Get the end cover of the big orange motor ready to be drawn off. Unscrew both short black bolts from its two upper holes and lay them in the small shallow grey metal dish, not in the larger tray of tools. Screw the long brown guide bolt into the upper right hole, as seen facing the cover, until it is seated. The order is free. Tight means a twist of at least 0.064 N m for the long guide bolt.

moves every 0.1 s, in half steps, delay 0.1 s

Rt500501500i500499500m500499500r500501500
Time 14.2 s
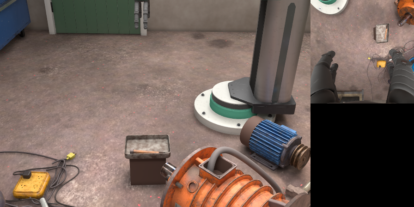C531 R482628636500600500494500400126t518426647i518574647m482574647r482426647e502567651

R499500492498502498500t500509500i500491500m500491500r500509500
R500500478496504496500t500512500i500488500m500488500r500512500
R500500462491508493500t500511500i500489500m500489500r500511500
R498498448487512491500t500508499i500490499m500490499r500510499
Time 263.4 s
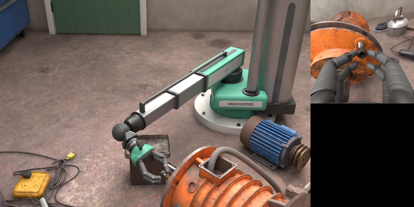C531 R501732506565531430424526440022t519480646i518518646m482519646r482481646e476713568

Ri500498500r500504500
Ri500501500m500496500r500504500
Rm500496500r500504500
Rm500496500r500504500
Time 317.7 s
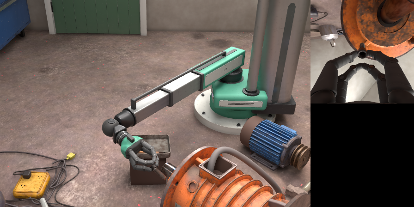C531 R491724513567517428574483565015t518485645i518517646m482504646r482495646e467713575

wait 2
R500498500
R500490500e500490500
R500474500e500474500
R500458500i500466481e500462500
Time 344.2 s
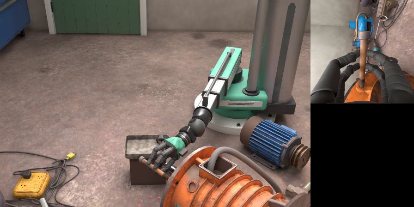C531 R493727514430524433513597520009t518490646i518515646m482513645r482488645e545713578

R505500493
R506500495
R506498495
R506498495
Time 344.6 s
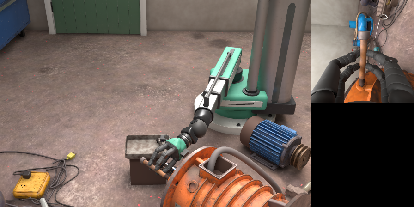C531 R494728512430524433513597520009t518490646i518515646m482513645r482488645e546713577

R504500496
R504500498
R504500496
hold
hold
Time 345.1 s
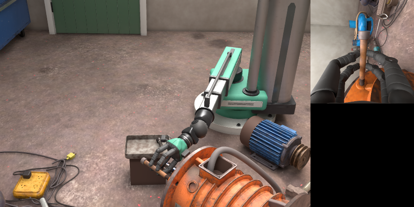C531 R495727512429524433513597520009t518490646i518515646m482513645r482488645e547713576

R500500500
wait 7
R500500500t500515492i500477489m500477489r500522489
Rt500505498i500493498m500493498r500507498
Rt500499500i500501500m500501500r500499500
Rt500498500i500502500m500502500r500498500
Rt500497500i500503500m500503500r500497500
Rt500495500i500504500m500504500r500496500
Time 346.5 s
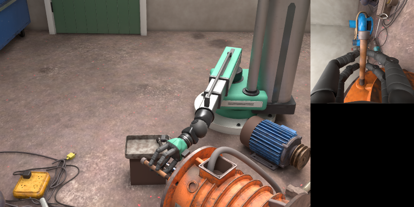C531 R495727512430524433513597520014t518488646i518518646m482515646r482486645e546713576

Rt500490500i500507500m500508500r500492500
Rt500492500i500505500m500505500r500494500
Ri500501500m500503501r500496501
Rm500501501r500498501
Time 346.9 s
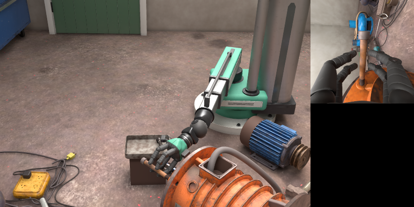C531 R495727512430524433513597520028t518479646i518523646m482522646r482479646e546713576

R504498504500500502500
R517494512503500506500
R531492525501498508500
R535488542492494499500
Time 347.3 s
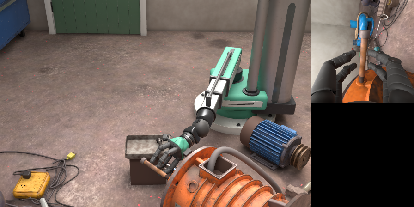C531 R497727513429522433510597521028t518478646i518522646m482522647r482478646e548713577

R532488551476490485500
R517492542460490462500
R505496530447490442500
R498496520444494430500
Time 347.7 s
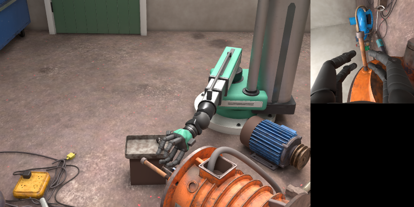C531 R503724523438519424529596500028t518478646i518522646m482522647r482478646e551713591

R496498517447498425500
R495500513451500425500
R495498511453504423500
R495500509455506421500
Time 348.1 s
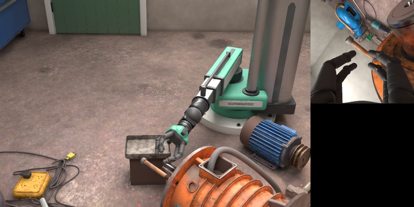C531 R502724526449518416575558468028t518478646i518522646m482522647r482478646e545713600

R497500508457506420500
R497500508457506420500
R495500509459506418500
R495502507461506418500
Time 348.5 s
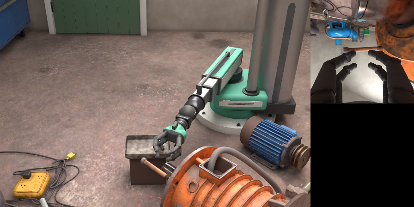C531 R501724528456518412588492454028t518478646i518522646m482522647r482478646e541713604

R495502507463506418500
R493502509464506415500
R491502509466504415500
R487502511470500415500
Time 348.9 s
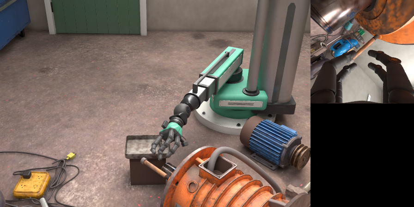C531 R500724530463518409560430462028t518478646i518522646m482522647r482478646e536713607

R483502514472498415500
R479502514476494412500
R472504515482488411500
R464508516490482413500
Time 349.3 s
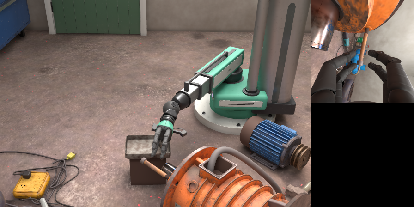C531 R496725533479519404502402480028t518478646i518522646m482522647r482478646e526713611

R457510515496478414500
R453512511505478417500
R450514506511476422500
R452514499518474426500
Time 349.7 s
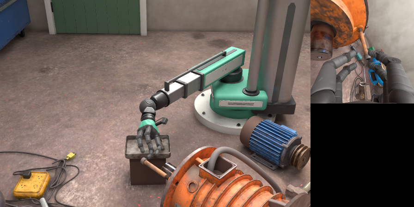C531 R488727535508523403445420476028t518478646i518522646m482522647r482478646e503713614

R457516495524476429500
R464518488531476432500
R470516481537476435500
R479514474541478437500
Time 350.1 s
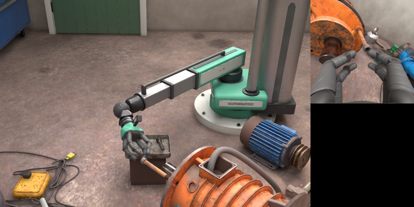C531 R480730534540529413419465452028t518478646i518522646m482522647r482478646e477713606

R489510475542480443500
R500506478535484456500
R504502483527488471500
R505502491514494484500
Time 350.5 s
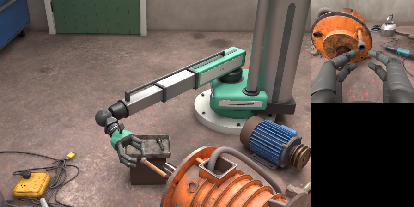C531 R478732529562531429423513438028t518478646i518522646m482522647r482478646e459713592

hold
hold
R500500500
hold
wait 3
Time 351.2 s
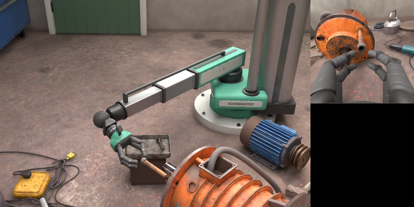C531 R479732529565532431424518437028t518478646i518522646m482522647r482478646e457713588

R508500495509504491500
R517498488518510480500
R521498486521512475500
R519498488522510477500
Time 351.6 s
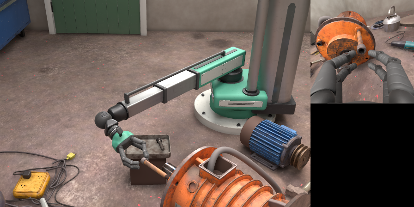C531 R481732527565531430424531443028t518478646i518522646m482522647r482478646e459713587

R511500491513506487500
R504500496504502496500t500503500i500497500m500496500r500504500
Rt500504500i500496500m500495500r500505500
Rm500495500
